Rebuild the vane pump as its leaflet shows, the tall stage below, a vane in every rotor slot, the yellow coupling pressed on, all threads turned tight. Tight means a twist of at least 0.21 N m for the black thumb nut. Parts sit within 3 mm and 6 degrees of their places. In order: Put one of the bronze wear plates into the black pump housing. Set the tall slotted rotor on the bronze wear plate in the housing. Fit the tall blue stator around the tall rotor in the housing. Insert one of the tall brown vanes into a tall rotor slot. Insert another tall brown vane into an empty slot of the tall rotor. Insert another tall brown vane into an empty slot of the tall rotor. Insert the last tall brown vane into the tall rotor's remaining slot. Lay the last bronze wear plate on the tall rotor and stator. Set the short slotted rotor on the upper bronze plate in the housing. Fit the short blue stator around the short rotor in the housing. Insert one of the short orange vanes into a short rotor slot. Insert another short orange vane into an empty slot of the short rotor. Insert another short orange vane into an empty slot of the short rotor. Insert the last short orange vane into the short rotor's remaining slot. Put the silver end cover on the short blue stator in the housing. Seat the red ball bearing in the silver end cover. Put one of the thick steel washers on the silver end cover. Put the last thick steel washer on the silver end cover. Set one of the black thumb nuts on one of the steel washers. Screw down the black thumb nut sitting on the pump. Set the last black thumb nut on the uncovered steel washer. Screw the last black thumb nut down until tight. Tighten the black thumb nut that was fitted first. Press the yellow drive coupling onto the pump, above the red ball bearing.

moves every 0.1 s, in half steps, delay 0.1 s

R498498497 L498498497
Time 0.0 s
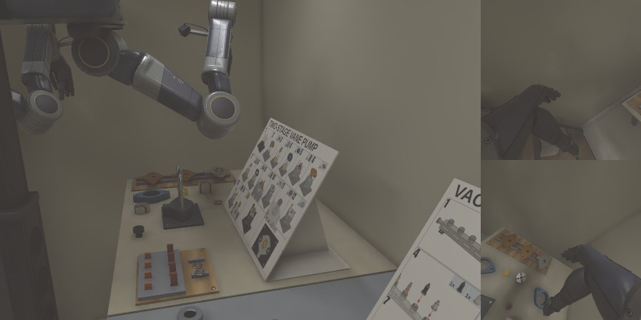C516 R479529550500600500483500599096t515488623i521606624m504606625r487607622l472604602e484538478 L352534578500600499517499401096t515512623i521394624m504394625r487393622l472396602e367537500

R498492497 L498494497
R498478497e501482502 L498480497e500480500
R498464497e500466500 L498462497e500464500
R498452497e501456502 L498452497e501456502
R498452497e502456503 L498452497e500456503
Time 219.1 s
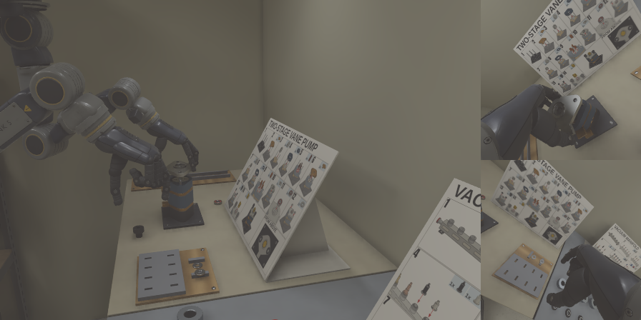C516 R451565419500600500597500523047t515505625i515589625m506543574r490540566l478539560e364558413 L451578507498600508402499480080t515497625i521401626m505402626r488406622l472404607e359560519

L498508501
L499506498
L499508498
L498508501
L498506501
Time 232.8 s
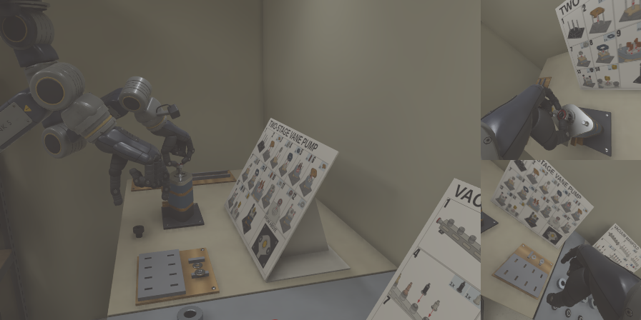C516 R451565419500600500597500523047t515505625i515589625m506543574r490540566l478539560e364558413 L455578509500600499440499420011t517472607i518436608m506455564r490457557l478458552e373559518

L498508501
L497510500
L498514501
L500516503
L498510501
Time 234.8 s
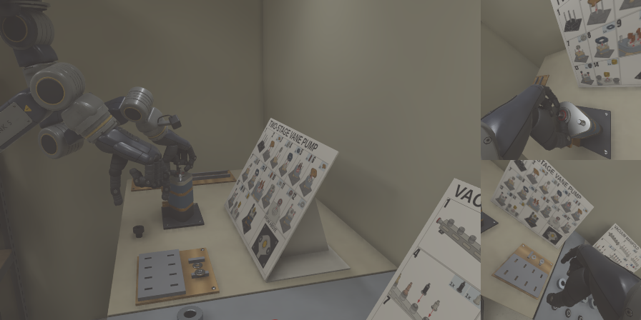C516 R451565419500600500597500523047t515505625i515589625m506543574r490540566l478539560e364558413 L455584509500600500440500420020t517477607i517429608m506455569r490460561l478460555e370559518

Lm500501504r500500502
Lr500500502l500500502
hold
Ll500500502
hold
L498496501
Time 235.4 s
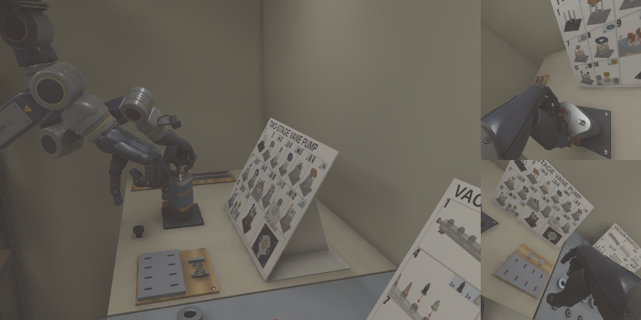C516 R451565419500600500597500523047t515505625i515589625m506543574r490540566l478539560e364558413 L455584509500600500440499420020t517478607i517429608m506456574r490460566l478461560e370559518

L497488500502500499500
L497486500t500498499i500502499
L499492498t500496499i500504499m500500498r500500499l501499499
Lt500499500i500501500m500500499r500500501l501500500
Lt500497499i500502499m500500499r500500499l500500499
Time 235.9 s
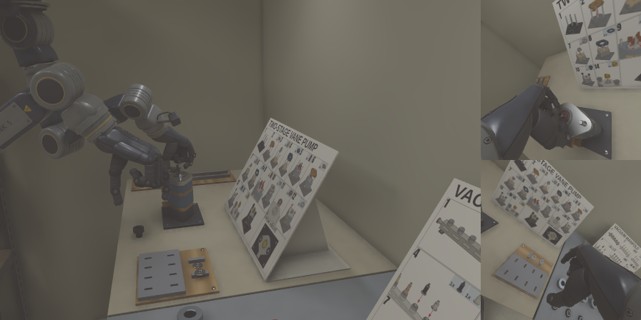C516 R451565419500600500597500523047t515505625i515589625m506543574r490540566l478539560e364558413 L455582509500600500440500420016t517475606i517431607m506456573r490460565l479461559e371559518

Lt500497500i500504500m500500501r500500501l500500501
Lt501497500
Lt500501500i500500501
Lt500498499i500502499m500500499r500500499l500500499
Lt500499500i500501500m500500501r500500499l500500499
Lt501500500i500502500m500500501
Lt501498499i501504499m500500498r500500498l500500498
L498502501t500499500i500501500m500499500r500500501l501500500
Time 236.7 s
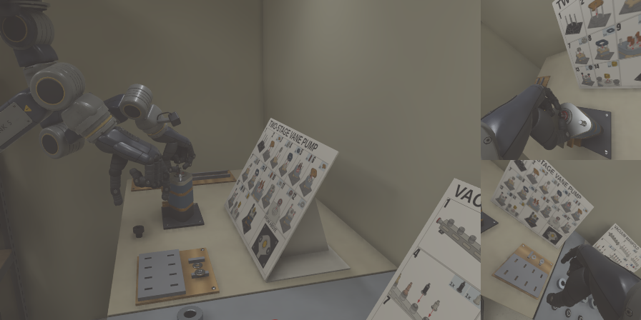C516 R451565419500600500597500523047t515505625i515589625m506543574r490540566l478539560e364558413 L455582509500600500440500420010t517472606i518435607m506457574r490460565l478461559e371559518

L498504501t500497499i500502499m500500499r500500499
L497506500t500500501i500500501m500500502r500500501l500500501
L497506500t500499500i500501500m500500501
L497504500t500500501
Lt500503500i500497500
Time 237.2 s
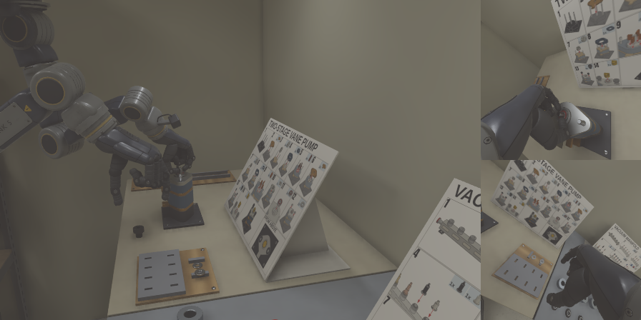C516 R451565419500600500597500523047t515505625i515589625m506543574r490540566l478539560e364558413 L455583509500600500440500420008t518470606i518437607m506456574r490460565l479461559e371559518

L498496501t499506501i499493500
L498494501
L498494501
hold
hold
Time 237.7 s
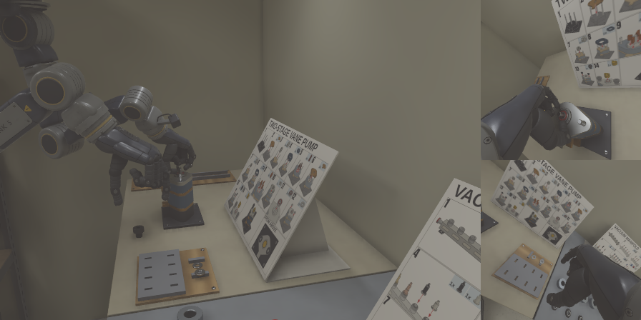C516 R451565419500600500597500523047t515505625i515589625m506543574r490540566l478539560e364558413 L455583509500600500440500420016t517475607i517431607m506456574r490460566l478461559e371559518

hold
Rt500499499i500501500
Rt500496500i500505501
Rt500490500i500511500
Rt500486499i501513499
Rt500488498i501510498
hold
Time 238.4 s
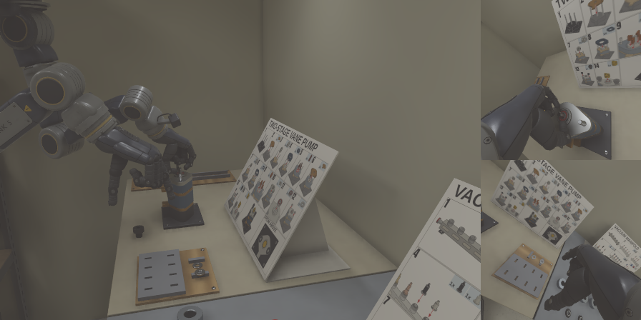C516 R451565419500600500597500523065t515493624i515602625m506543574r490540566l478539560e364558413 L455582509500600500440500420017t517475607i517430607m506456574r490460566l478461559e371559518

hold
hold
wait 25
R523528520t500510502i499492502 L497466500
R547556542t500508502i500498501 L494436505500502500500
R556566550t500514502i500492502m500500499r500500498l501501498 L479444531500510500500
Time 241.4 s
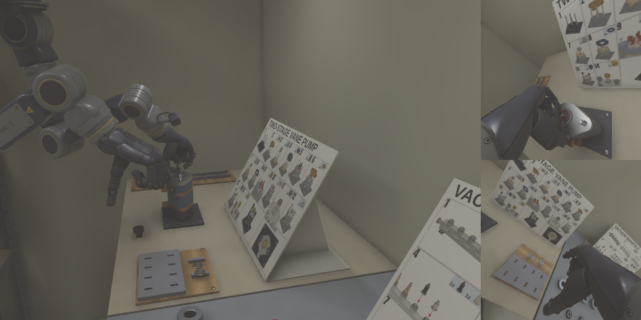C516 R453567420499600500597501522069t515490623i515603624m506543574r490540566l478539560e364558412 L455579509500600500440500420017t517475607i517430607m506456574r490460566l478461559e372559518

R556566550500500497500t500507500i500492500m500500501r500499500l501500500 L459466562500520500500
R550566550t500508497i500488497m500500501r500500501 L445478580500528500500
R545570546t500508491i500491494r500500501l500500501 L439484585500530500500
R538578536t500512484i500488484 L440488586502530499500
R531586527t501510485i501489485 L442488585502530499500
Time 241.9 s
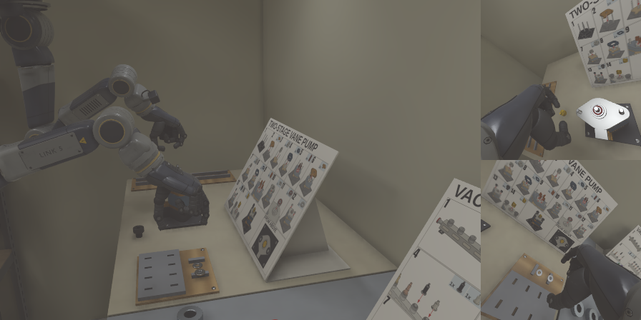C516 R469587433499600500597501523044t515506622i515588623m506543575r490540566l479539560e371559412 L444570525500600500425500434017t517475607i517430607m506456574r490460566l478461559e358560518

R518594514t501511490i501490489 L442488585500530500500
R506590505t501507496i500499500 L442488585502532499500
R498556501t501508498i500499500m500500499r500500499l500500499 L442488585502532499500
Rt500501499i500496499r500501500l501500500 L442488585503530500500
R497500500t500501500i500498498r500501500l501500500 L442488585501530502500
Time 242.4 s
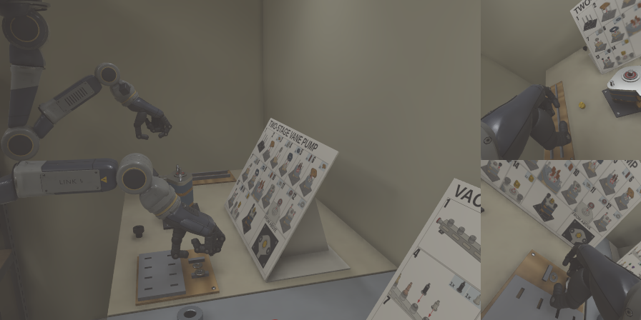C516 R473609437500600500597500523023t517522607i516577610m506543574r490540566l479539559e372559412 L428567549500600500409500459017t517475607i517430607m506456574r490460566l478461559e346559511

Ri501496499r500500501l500500501 L445490577500530500500
Rt500501500m500500501 L468492547502520499500
Rt500499500i501496499m500501500r500500499l500500499
Rt500501500i500498500m500500501r500500499l500500499
Ri500498500m500500499 L498500497
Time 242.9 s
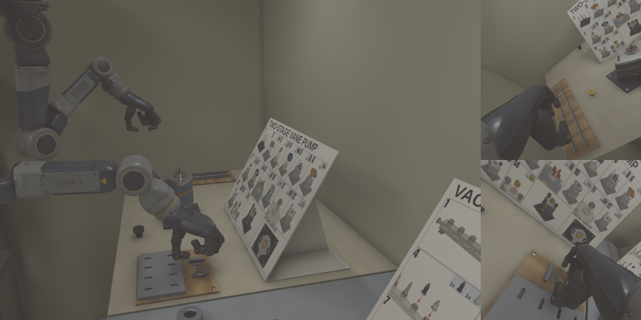C516 R473609438500600500597500523019t516523606i517571607m506543574r490540566l479539560e372559412 L417565565501600500403501478017t517475607i517430607m506456574r490460566l478461559e356560513

Ri500500501m500500501l500500501
hold
Ri500501500
L499498498
Rm500500499
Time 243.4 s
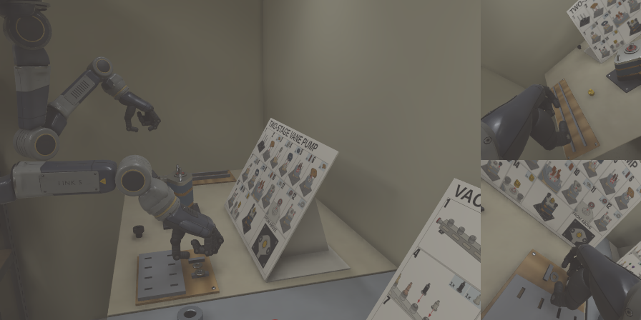C516 R473609437500600500597500523018t516524606i517570608m506544575r490540566l478539560e372559412 L417565565500600500403500477017t517475607i517430607m506456574r490460566l478461559e356560513

hold
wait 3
R511512504500500503500
R522524509499500506500
R519524505 L499500498
R510520503500500503500
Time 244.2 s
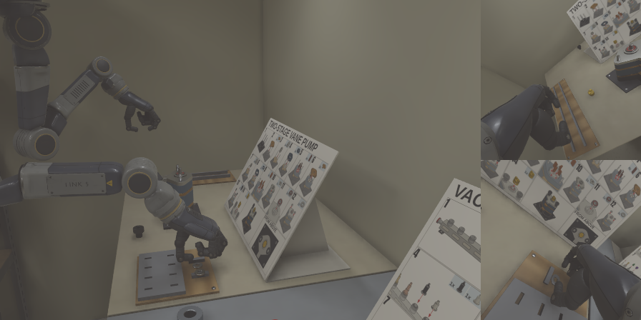C516 R475612438498600500597502523018t516524606i517570608m506544574r490540566l478539560e376560413 L417565565500600500403500477017t517475607i517430607m506456574r490460566l478461559e356560513

R503512500
R500504500 L496498498
R504502499
R511502502
R517502502
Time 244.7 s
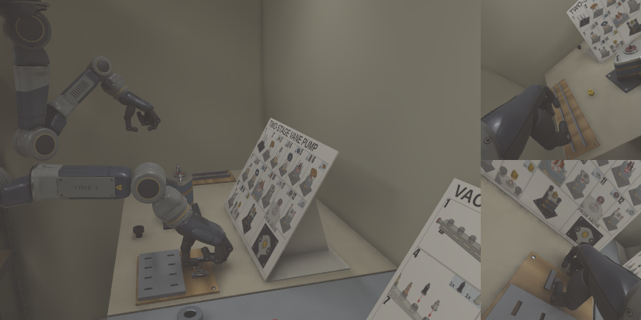C516 R478614439497600500597503523018t516524606i517570608m506544574r490540566l478539560e379560414 L417565565500600500403501477017t517475607i517430607m506456574r490460566l478461559e355560512

R518502504t501500501
R518502504
R517502502
R510502500
R503500500
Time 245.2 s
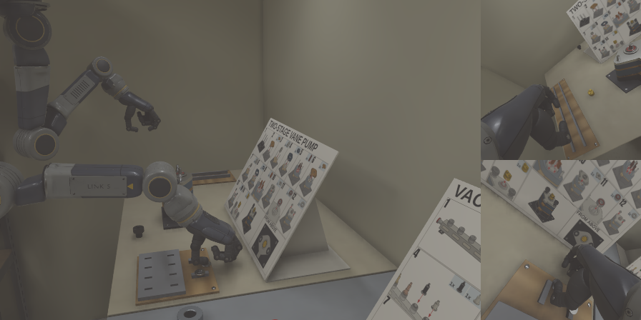C516 R483614440497600500597503523019t517523606i517570608m506544574r490540566l478539560e384560416 L417565565500600500403500477017t517475607i517430607m506456574r490460566l478461559e356560513

R494494499
R488486497500500497500
R477482493501500494500
R471482492501500494500
R478488494502500496500t500500499
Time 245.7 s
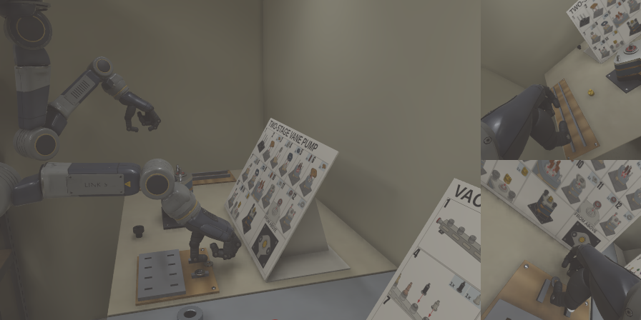C516 R481612440498600500597502523018t517524607i517570608m506544574r490540566l478539560e381560415 L417565565500600500403500477017t517475607i517430607m506456574r490460566l478461559e356560513

hold
hold
hold
hold
hold
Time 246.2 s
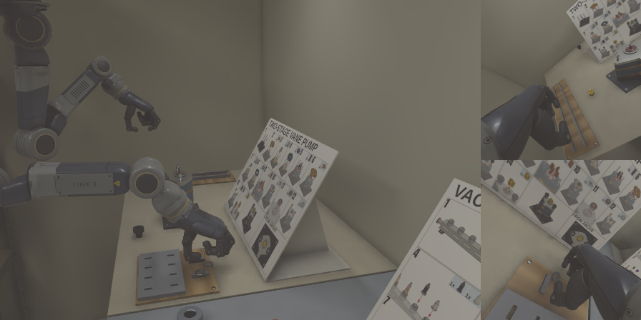C516 R479611439500600501597500523018t517524606i517570608m506544574r490540566l478539560e378560414 L417565565500600500403500477017t517475607i517430607m506456574r490460566l478461559e356560513

hold
R497510500
R500520500
R500520500
R499512498
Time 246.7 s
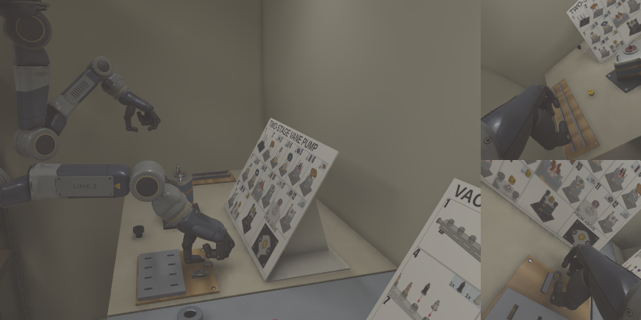C516 R479613439500600501597500523018t517524606i517570608m506544574r490540566l478539560e378560414 L417565565500600500403500477017t517475607i517430607m506456574r490460566l478461559e355560512

hold
R497500500
hold
hold
Rt500504500i500496500
Rt500505500i500495500
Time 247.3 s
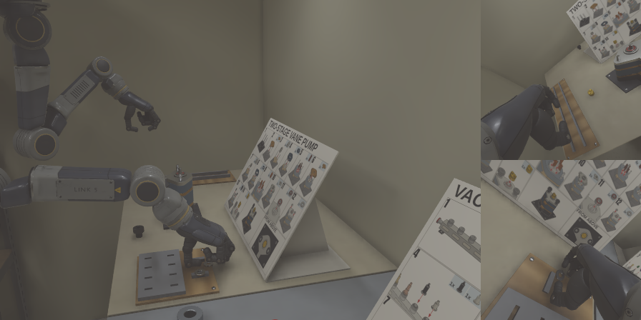C516 R479615439500600501597500523018t517524606i517570608m506544574r490540566l478539560e378560414 L417565565500600500403500477017t517475607i517430607m506456574r490460566l478461559e356560513

Ri500495500
Ri501495500
Ri501495500
Rt500501500i500495500
Rt500503500i500495500
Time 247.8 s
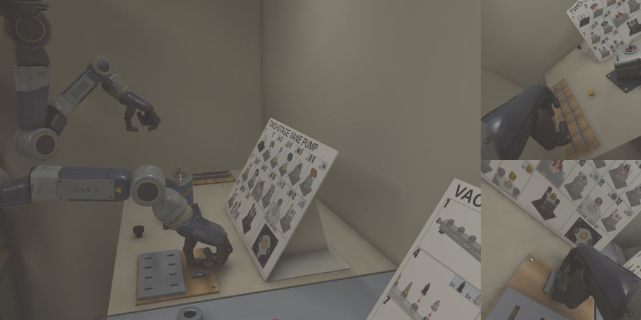C516 R479615439500600501597500523009t517529606i518562608m506544574r490540566l478539560e378560414 L417565565500600500403500477017t517475607i517430607m506456574r490460566l478461559e356560513

Ri500499500
R499502498t501503499i501497498l500500499
R499504498t501506497i502493496m500500497r500500497l501500497
R499504498t501508496i502490495
R499506498m500500497r500500497l501501497
Rm500500497r500500497l501500497
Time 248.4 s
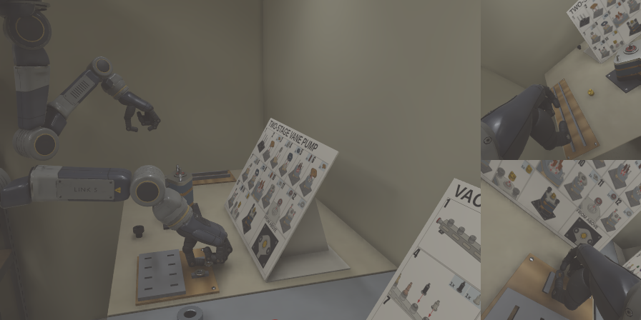C516 R479615439500600501597500523007t518530606i519562608m506544572r490540563l479539557e378560414 L417565565500600500403500477017t517475607i517430607m506456574r490460566l478461559e356560513

R497506500498500501500m500500497l500500498
Rm500500497r500500497l500500498
hold
R497508500m500500497r500501497l500501498
hold
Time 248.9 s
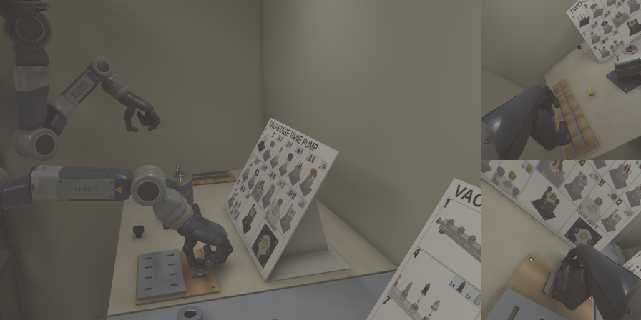C516 R479615439500600500597500523007t518530606i519562608m506544567r490540559l479540554e378560414 L417565565500600500403500477017t517475607i517430607m506456574r490460566l478461559e356560513

hold
R497480500m500501498r499501498l500501498
R496450501
R494422512
R488410527m500500499r500502499
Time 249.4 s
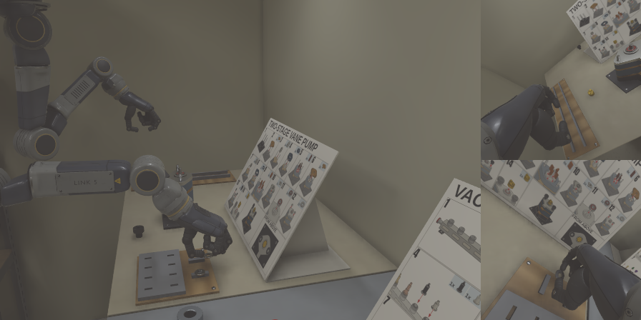C516 R479608440500600500597500522008t518530607i519562608m506545564r490542556l478541551e378560414 L417565565500600500403500477017t517475607i517430607m506456574r490460566l478461559e356560513

R478424557
R470446583
R467458595
R466464597
R464466598
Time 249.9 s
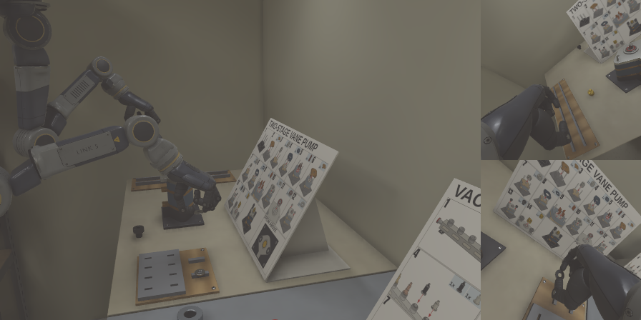C516 R472590459500600500597500522008t518530607i519562608m506545563r490543556l478541551e381560414 L417565565500600500403500477017t517475607i517430607m506456574r490460566l478461559e356560513

R464466598
R466466597
R466464597
R463466596
R463466596
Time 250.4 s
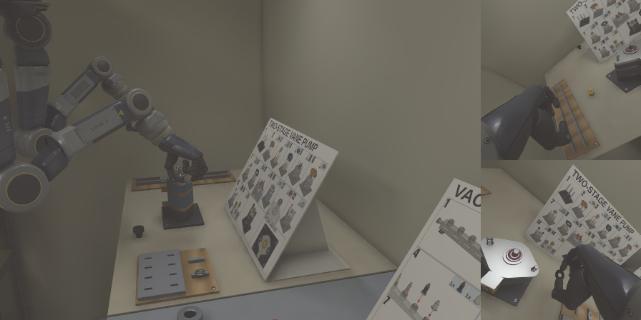C516 R462581487500600500597500522008t518530607i519562608m506545563r490543556l478541551e391559421 L417565565500600500403500477017t517475607i517430607m506456574r490460566l478461559e356560513

R466464597
R466466597
R466476591
R468490580
R479518549
